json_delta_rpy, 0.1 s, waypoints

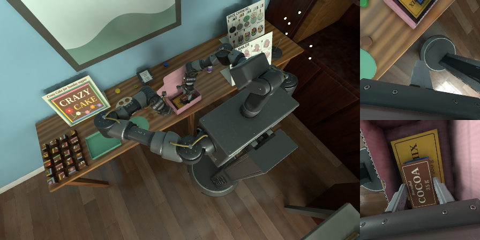R 551 -47 70, -1 17 -99, 100 2 -1, 56. L 418 188 246, 0 -26 -97, -87 -48 13, 0. Base. Camera -60 349 1219, 37 -18 -91, -56 -83 -6

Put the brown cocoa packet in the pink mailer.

{"right": {"position": {"x": 0.2, "y": 0.1, "z": -8.2}, "rotation": {"roll": 0.0, "pitch": -0.2, "yaw": -0.1}, "grip": 0.65}, "left": {"position": {"x": -0.3, "y": -0.2, "z": -0.1}, "rotation": {"roll": 0.0, "pitch": 0.0, "yaw": 0.5}}}
